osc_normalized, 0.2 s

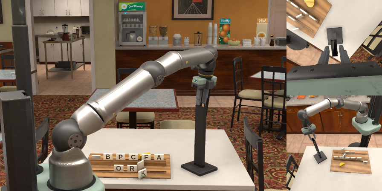R 713 183 331, -3 16 -99, 99 16 0, 27. Base. Camera -280 -1152 729, 45 87 -22, 89 -46 -1

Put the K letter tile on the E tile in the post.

[0.000, 0.000, 0.000, 0.000, 0.000, 0.000, 0.51, 0.000, 0.000, 0.000]
